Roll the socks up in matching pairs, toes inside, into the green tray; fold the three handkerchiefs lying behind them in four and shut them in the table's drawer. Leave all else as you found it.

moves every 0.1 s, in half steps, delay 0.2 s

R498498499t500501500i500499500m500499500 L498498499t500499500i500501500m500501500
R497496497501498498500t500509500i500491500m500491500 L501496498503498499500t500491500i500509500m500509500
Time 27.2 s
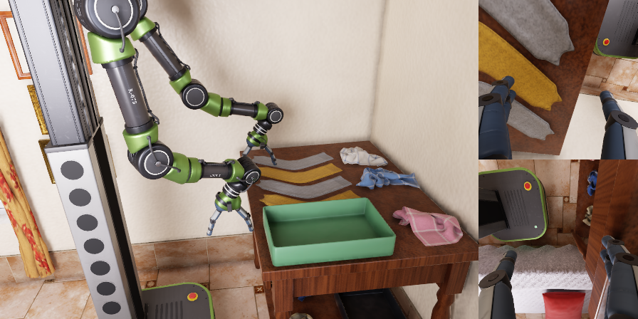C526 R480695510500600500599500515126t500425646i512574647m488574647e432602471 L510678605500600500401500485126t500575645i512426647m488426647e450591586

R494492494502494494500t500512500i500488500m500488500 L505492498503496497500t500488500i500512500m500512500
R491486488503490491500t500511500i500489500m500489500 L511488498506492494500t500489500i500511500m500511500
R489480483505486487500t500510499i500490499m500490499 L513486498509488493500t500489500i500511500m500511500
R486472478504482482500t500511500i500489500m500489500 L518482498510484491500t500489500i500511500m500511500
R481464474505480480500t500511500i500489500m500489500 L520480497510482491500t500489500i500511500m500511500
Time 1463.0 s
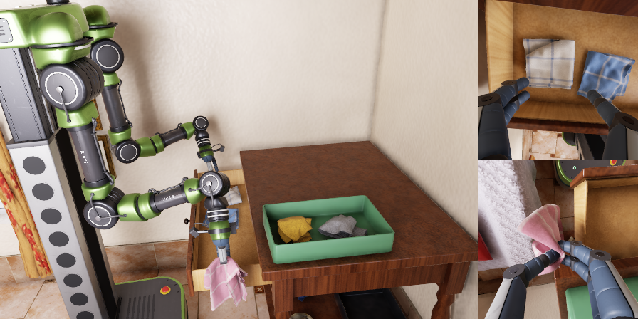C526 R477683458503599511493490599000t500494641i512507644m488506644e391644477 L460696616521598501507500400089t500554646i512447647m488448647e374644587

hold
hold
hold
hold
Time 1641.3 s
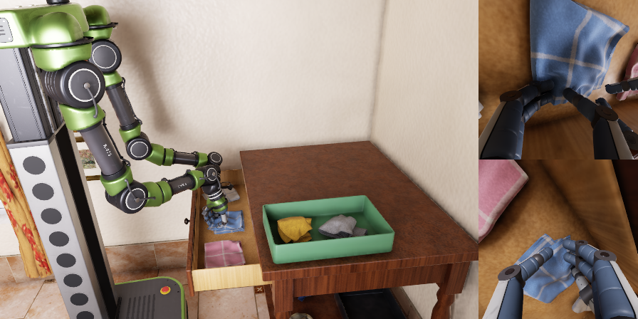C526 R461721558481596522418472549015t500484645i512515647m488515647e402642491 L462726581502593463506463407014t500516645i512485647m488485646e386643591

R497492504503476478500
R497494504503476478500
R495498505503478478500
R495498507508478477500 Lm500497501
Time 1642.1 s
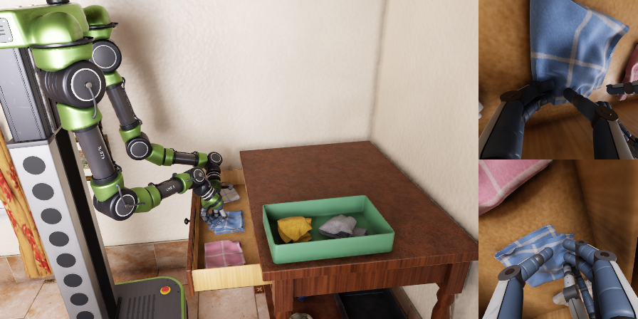C526 R461720560499597523404492527015t500484645i512515647m488515647e395644484 L462726581502593463506463407014t500516645i512485647m488485646e386643591

R485504516510482477500
R485504516509482479500 Lm500497501
R488504514507484483500
R488504510506488487500
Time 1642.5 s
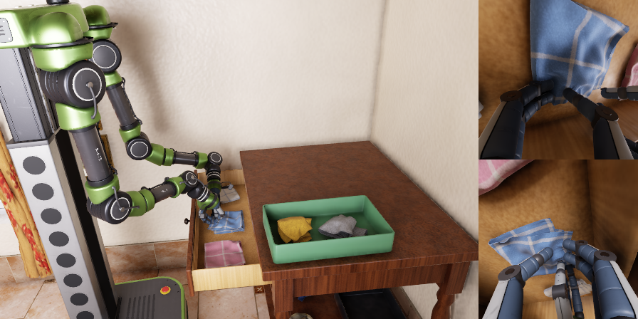C526 R459720562508596528401503516015t500484645i512515647m488515647e392644481 L462726581502593463506463407014t500516645i512485647m488485647e386643591

R491502507
hold
hold
hold
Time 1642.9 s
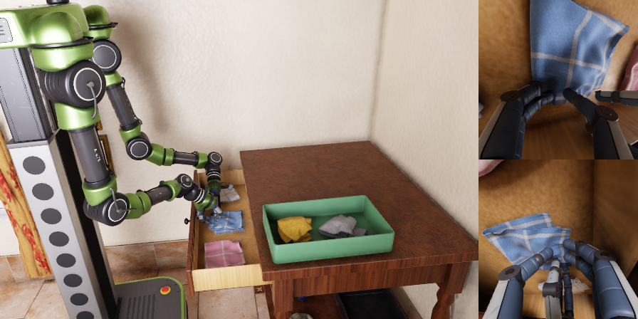C526 R458721564512594532401509510014t500484645i512515647m488515647e391644478 L462726581502593463506463407014t500516645i512485647m488485647e387643591

R500500500500498500500 Li500499501
R500500500500498502500i500501500
R502500500499498504500
R504500503501498508500
R504502503501498508500
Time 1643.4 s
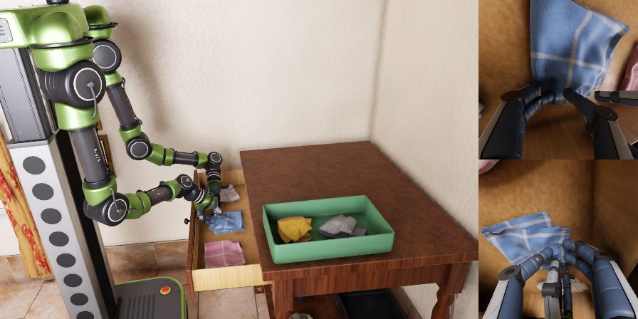C526 R458721564511594532401509510014t500484645i512515647m488515647e390644478 L462726581502593463506463407013t500516645i512485647m488485647e387643591

R504504503500496510500
R502506500500496510500 Li500498500
R502506500500496510500
R502508500501498508500
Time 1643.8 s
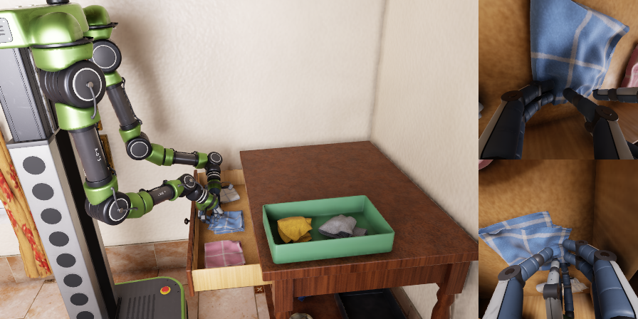C526 R459721565507594532400504508015t500484645i512515647m488515647e391644479 L462726581502593463506463407013t500516645i512485647m488485647e386643591

R502510500501498506500 Lm500496500
R500514500499498504500
R500518498 Li500498501
R498520500 Lm500497501
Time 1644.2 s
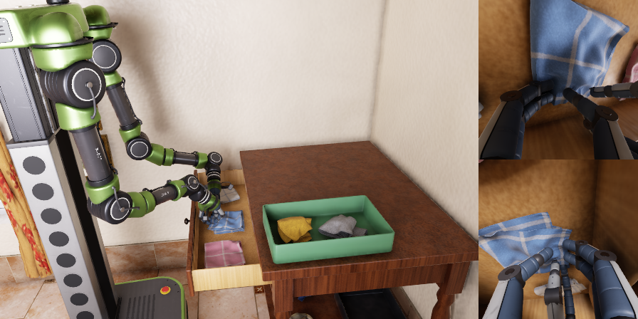C526 R459723565502595533400500507015t500484645i512515647m488515647e392644481 L462726581502593463506463407014t500516645i512485646m488485646e386643591

R498518500
R498514500
hold
hold
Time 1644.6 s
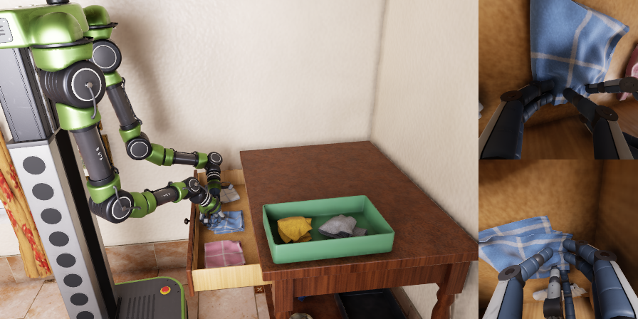C526 R459726565501595532400499506015t500484645i512515647m488515647e393644482 L462726581502593463506463407014t500516645i512485647m488484646e386643591

hold
Lm500498502
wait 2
R500502498i500499500 Lm500498501
R501502496
R501502494
R503502490
R506502489
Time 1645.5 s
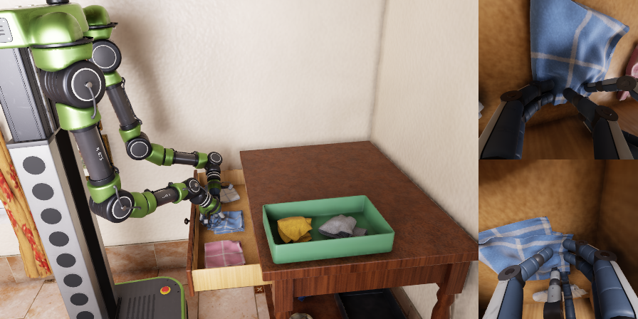C526 R459727565501595532400499506015t500484645i512515647m488515647e393644482 L462726581502593463506463407014t500516645i512485647m488485647e387643591

R508500485
R510500485
R513500484
R513500484
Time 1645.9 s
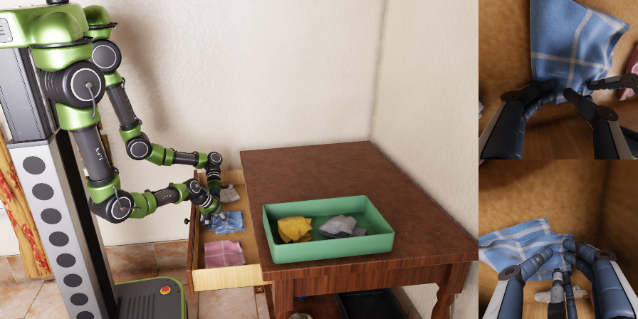C526 R460727563501595532400499506014t500484645i512515647m488515647e393644482 L462726581502593463506463407014t500516645i512485647m488485647e387643591

R512500486
R510500487
R509500491 Li500497500
R507500493
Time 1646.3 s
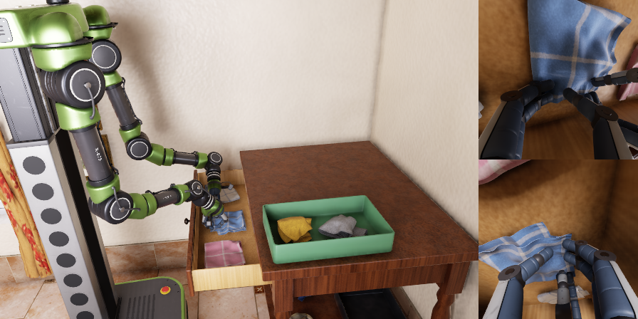C526 R462727561501595532400499506014t500484645i512515647m488515647e393644481 L462726581502593463506463407014t500516645i512485647m488485647e387643591

hold
Ri500501500 Lm500497500
Li500498501
hold
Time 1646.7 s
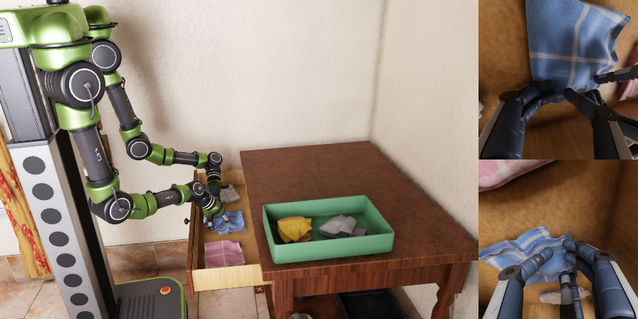C526 R463727560501595532400499506014t500484645i512515647m488515647e393644481 L462726581502593463506463407014t500516645i512484646m488485647e387643591

hold
R498500500 Li500499501
R496500499 Lm500498501
R492500499
R490500498
R488500500
R486500500
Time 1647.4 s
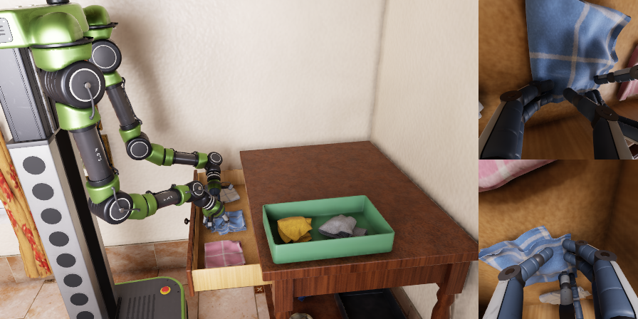C526 R463727560501595532400499506014t500484645i512515646m488515647e393644481 L462726581502593463506463407014t500516645i512485647m488485646e387643591

R486500500i500501501 Lm500498502
R486500500
R486500500
R488500500
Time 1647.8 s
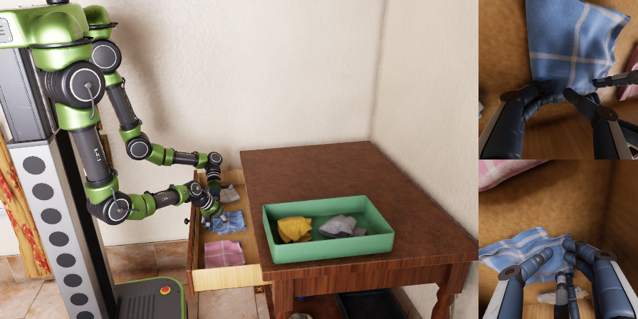C526 R461727560501595532400499506014t500484645i512514646m488515647e392644480 L462726581502593463506463407014t500516645i512485647m488485647e386643591

R490500500i500502501 Lm500497501
hold
Ri500503501
hold
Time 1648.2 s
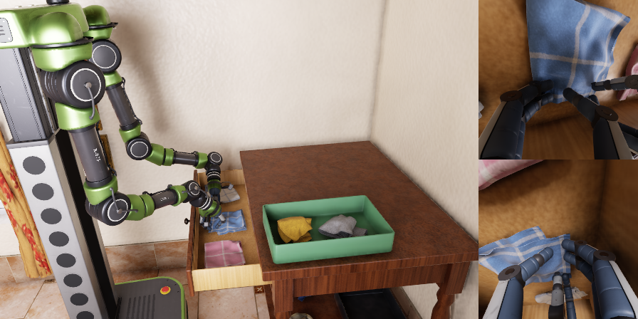C526 R459727560501595532400499506014t500484645i512514646m488515647e391644479 L462726581502593463506463407014t500516645i512485647m488485647e386643591

R498500500
Lm500497500
Ri500504501
hold
Lm500497501
R498496500
R498492500
R500486500i500503501
R504480501t500496500i500504500m500504500
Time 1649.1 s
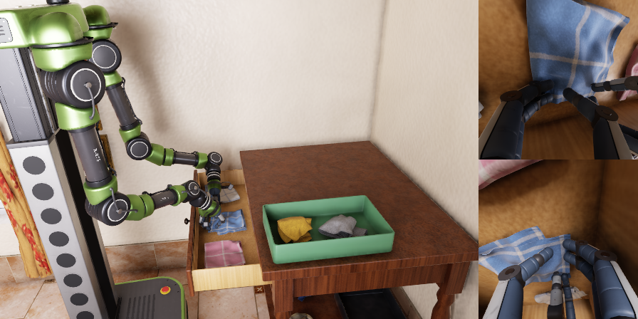C526 R459727560501595532400499506015t500484645i512516647m488515647e391644479 L462726581502593463506463407014t500516645i512485647m488485646e387643591

R506480499t500487500i500511500m500513500
R509484495t500480500i500518499m500521500
R511484492t500476500i500522500m500524500
R514482490t500483500
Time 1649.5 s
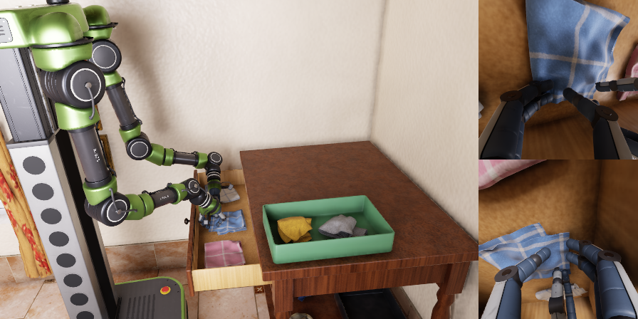C526 R460724560501595532400499506029t500476646i512523647m488522647e391644479 L462726581502593463506463407014t500516645i512485647m488485646e386643591

R516480488500498500500i500510500
R516480486
R518478487
R518478487
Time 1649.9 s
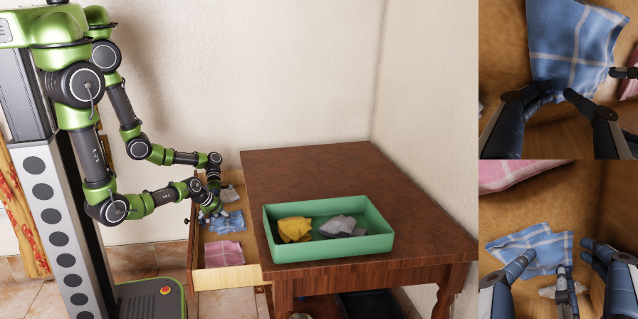C526 R462721559501595532400499506068t500457646i512542647m488542647e391644478 L462726581502593463506463407014t500516645i512485647m488485646e386643591

R518478487500498498500
R518480487
R518480487
R518480487
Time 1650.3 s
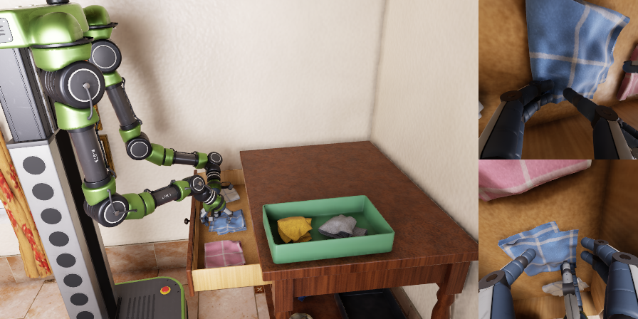C526 R465718557501595532400499505070t500456646i512543647m488543647e390644478 L462726581502593463506463407014t500516645i512485647m488485646e386643591

R518478487500498500500
R516480486
R514482488
R511486492
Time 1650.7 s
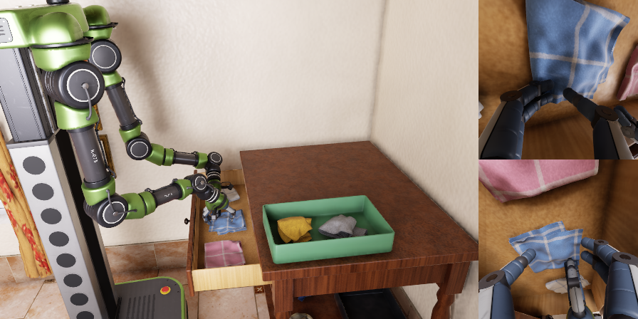C526 R468715555501595532400499504070t500456646i512543647m488543647e390644478 L462726581502593463506463407014t500516645i512485647m488485646e386643591

R507490495 Lm500498502
hold
hold
hold
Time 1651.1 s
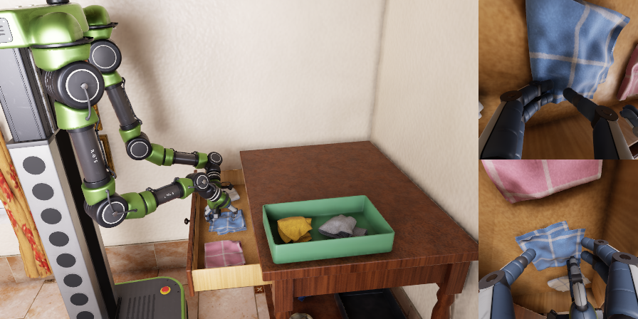C526 R470713554501595532400499504070t500456646i512543647m488543647e390644478 L462726581502593463506463407014t500516645i512485647m488485647e386643591

R498490498 L498492498i500500501m500498501
R498480500 L498482498
R498466500 L498468498
R498454500 L498454498i500501499m500500499
R498448500 L498446500m500501499
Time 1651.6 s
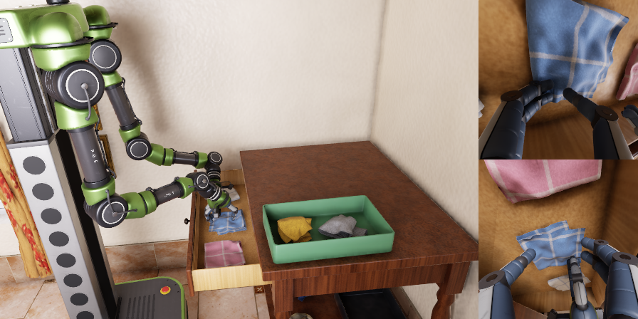C526 R470712554501595532400499504070t500456646i512543647m488543647e390644477 L462725581502593463506463407014t500516645i512485647m488485648e386643591

R498444498 L498442500500500498500
R497444495498504500500 L496440499503502494500
R495446493496506499500 L494440499508504489500
R492446489492510501500 L486440498510506485500
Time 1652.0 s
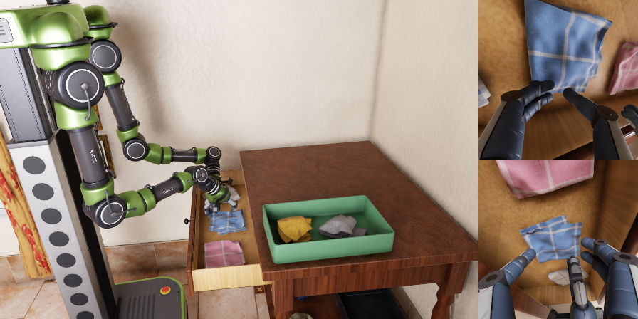C526 R470705554501595532400500504070t500456646i512543647m488543647e389644477 L462718581502593463506463407013t500516645i512486647m488485647e383644590

R489448482492510501500 L484440498513506482500
R486448476492510501500 L476442496513506482500
R482450469492510501500 L472444498513506482500
R479452464492510501500 L468444497513506482500
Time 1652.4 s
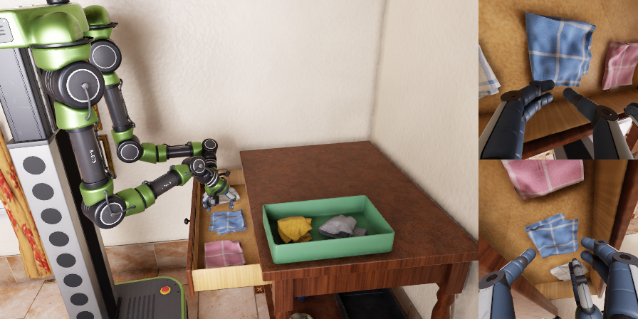C526 R469697552502596529400500508070t500456646i512543647m488543647e389644476 L461709581508594468502467405013t500516645i512486646m488485647e376644587

R476454460492510501500 L464444499513508482500
R474458458492510501500 L462446498513508482500
R474460458492510501500 L460450498513506484500
R478468460494508501500 L464458499510504485500
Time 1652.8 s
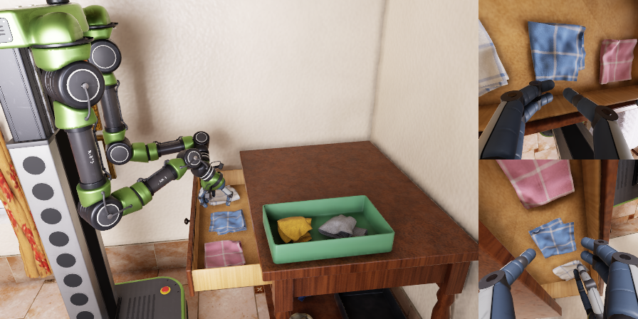C526 R466689547503597525401500513070t500456646i512543647m488543647e387644474 L457700581516595474496474403013t500516645i512486646m488485647e367644584

R481474467496506501500 L470468497508504489500
R487484478496504499500 L480480499
L490490500505502497500
R497496495498502500500
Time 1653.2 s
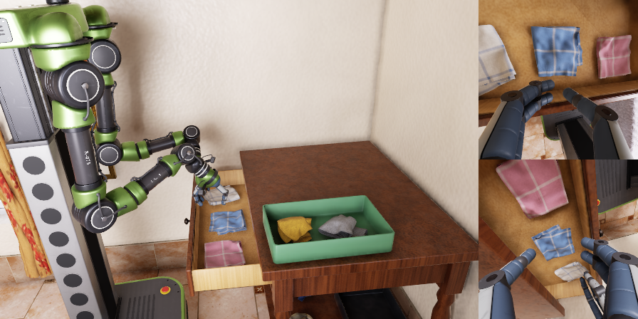C526 R463684541504598522402500518070t500456646i512543647m488543647e384644471 L451693581524595479491481402013t500516645i512486646m488485647e359643581

L498498500
hold
hold
B499500500
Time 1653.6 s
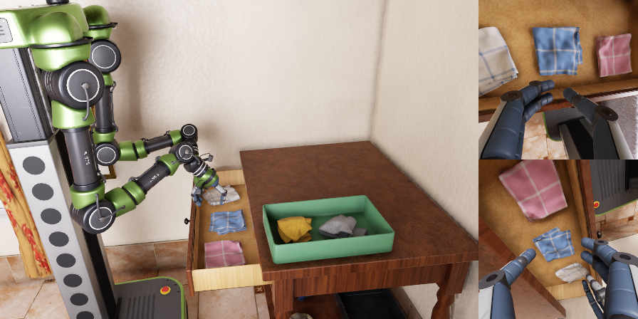C526 R462683539504598520402500519070t500456646i512543647m488543647e383644470 L450692581525595481490483402013t500516645i512486646m488485647e357643580

B490500500
B475500500
B461500500
B456500501
B460500501
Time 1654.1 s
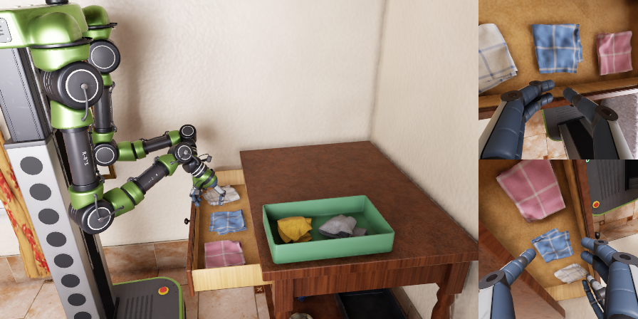C526 R459683539503598520402500519070t500456646i512543647m488543647e379644470 L447693581524595481490483402013t500516645i512486646m488485647e352643580

B474500500
hold
hold
hold
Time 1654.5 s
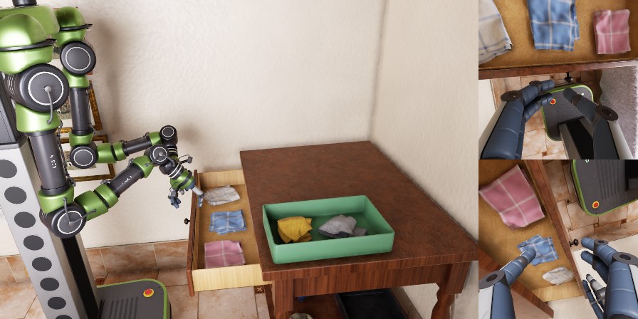C526 R440682536505598521402501519070t500456646i512543647m488543647e363644467 L428691578526595481490483402013t500516645i512486646m488485647e337643577

hold
hold
hold
hold
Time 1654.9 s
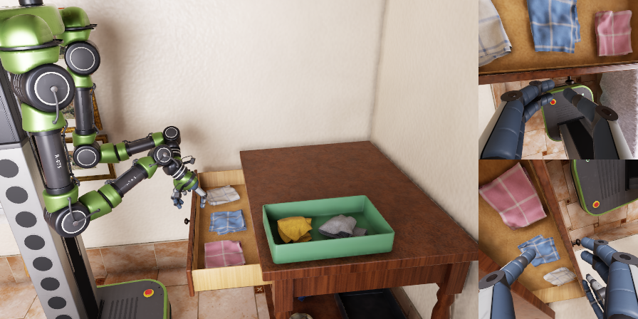C526 R444683537504598520402500519070t500456646i512543647m488543647e364644467 L432692578524595481490483402013t500516645i512486646m488485647e337643577

hold
hold
hold
hold
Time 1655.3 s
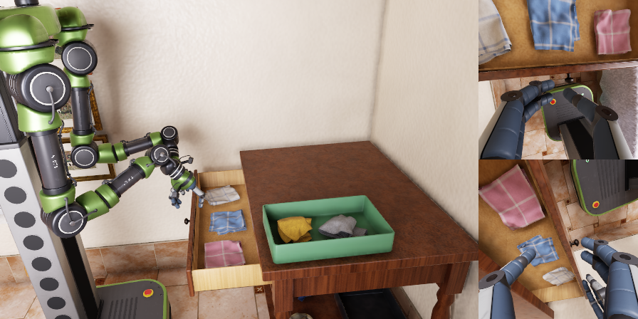C526 R442683536504598520402500519070t500456646i512543647m488543647e364644467 L430692578525595481490483402013t500516645i512486646m488485647e337643577

hold
R500500490502506500500 L492500501503502496500t500497500i500503500m500504499
R505502479504510503500 L488504502505502493500t500495500i500505500m500506499
R510502463507518505500 L479510503508504489500m500506500
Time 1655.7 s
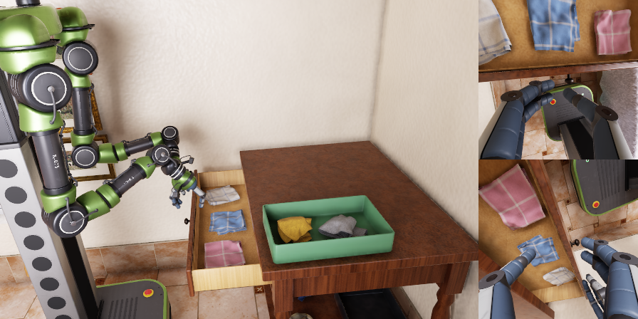C526 R442683536504598520402500519070t500456646i512543647m488543647e364644467 L430692578525595481490483402013t500516645i512486646m488485647e337643577

R514502451509526507500 L475514504510504485500t500495500i500505500m500505500
R513504441511532508500 L471518504513506482500t500495500i500505500m500505500
R514504435513536508500 L469524505515508480500t500495500i500505500m500505500
R513504431513536508500 L471528506515508480500t500499500i500501500m500501500
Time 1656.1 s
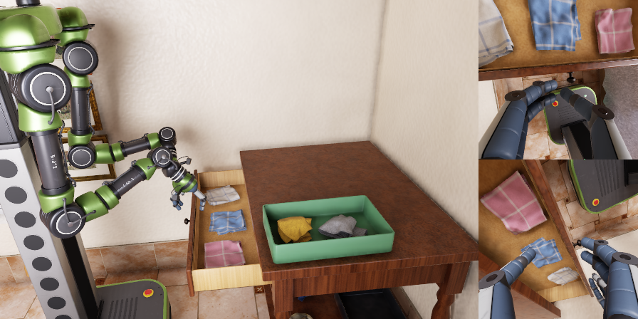C526 R444683532504597523404497526070t500456646i512543647m488543647e362644467 L428693579529594483487486402003t500511645i512490647m488491647e333642576

R511504431513538508500 L475532506517508478500t500492496i500507497m500507497
R509504431513538508500 L479534505517508478500t500482490i500515493m500515493
R507502430513538508500 L481538503517508478500t500473483i500522488m500522488
R504502432513538508500 L486540502516508478500t500480488i500516491m500517491
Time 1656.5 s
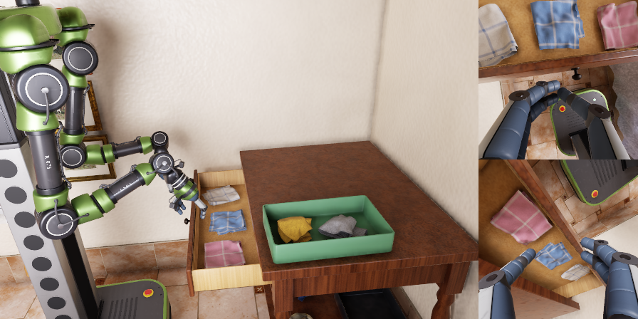C526 R446684522504596529411490544070t500456646i512543647m488543647e358643466 L424697580538592489483496402000t500506645i512495646m488495646e326640573

R502502434513538508500 L490542500516508478500t500487493i500511495m500511495
R500500435513538506500 L494546499516506478500t500495498i500505498m500505498
R500498435513540506500 L498548500517506478500t500501500i500499500m500499500
R496498437513540506500 L500556500517508480500t500504502i500498501m500498501
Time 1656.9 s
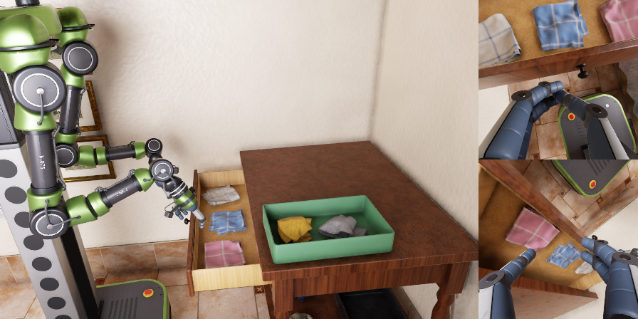C526 R447684512506593535422483560070t500456646i512543647m488543647e353642466 L422703580548587495478507403000t500500642i512499645m488499645e320637571

R495498439515540506500 L506558501516508478500t500503501
R495498443514538504500 L508560499515508480500i500499500
R494498446514534504500 L510560500513506480500i500499500
R493498454510528503500 L510552500513506484500m500499500
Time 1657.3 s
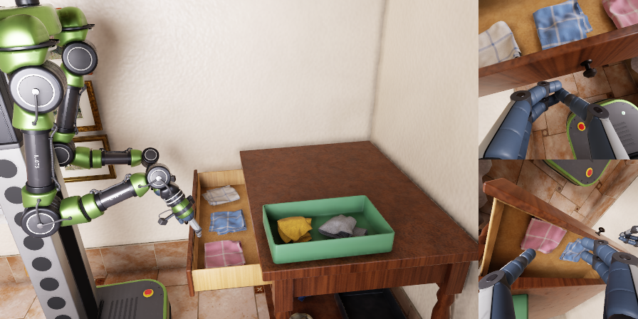C526 R447684502511591540437475574070t500456646i512543647m488543647e348642467 L423711580558582501476518405000t500503643i512496646m488496646e317636571

R493498465508522503500 L510542502510504487500
R495500477506516501500 L506528501
Lt500502500
hold
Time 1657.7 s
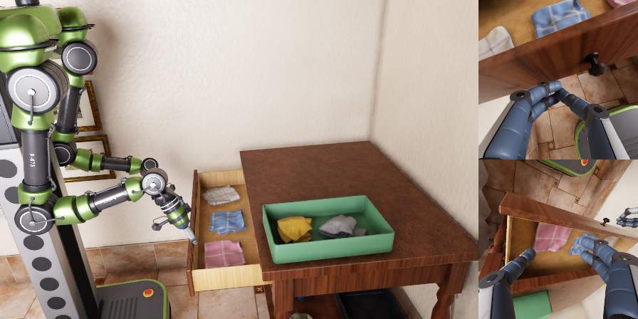C526 R446684495516588544451469581070t500456646i512543647m488543647e344641469 L425720581565575504475527407000t500504643i512496646m488496646e317637572

hold
L500500500
hold
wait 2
R500498502 L500500500
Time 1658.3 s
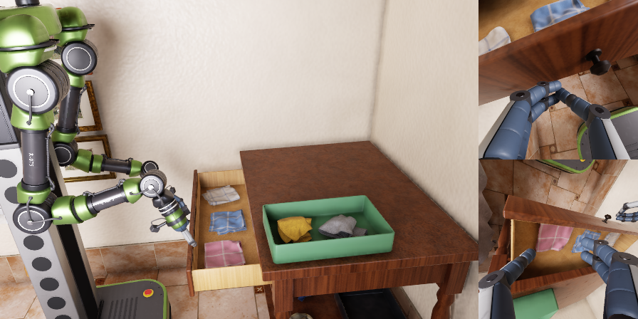C526 R446684493518588545454468583070t500456646i512543647m488543647e343640470 L425722581567575505475528407000t500505643i512496646m488496646e318637573

hold
L502500500t500500501
Li500501500
hold
Lm500501500
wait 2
L504500501500500498500
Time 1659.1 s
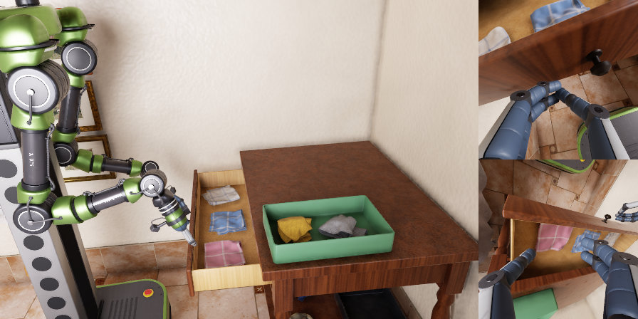C526 R446684493518588545454468583070t500456646i512543647m488543647e343640470 L425722581566575505475528407000t500505644i512496646m488496646e318637573

L508500501501500496500
L514500500
L518500501501500496500
L520498501501500496500
L522498501501500494500
L522498501
